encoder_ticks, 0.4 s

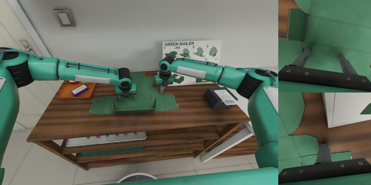R joints 85 37 -93 87 86 -83 51, 656 -205 12, 1 0 -100, -1 -100 0, 0. L joints 100 19 -113 99 80 -66 82, 607 31 17, 26 -1 -97, -2 -100 0, 85. Torso joints 534. Base. Head -5 45. Camera 135 -7 527, 71 -6 -71, -8 -100 0
3018,2467,985,3035,3028,1101,2625,0,3181,2267,760,3172,2961,1297,2976,85,534,0,0,2048,1995,2557

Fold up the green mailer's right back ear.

3015,2456,986,3033,3025,1101,2635,0,3174,2266,756,3167,2958,1303,2974,85,533,0,0,2048,1996,2557
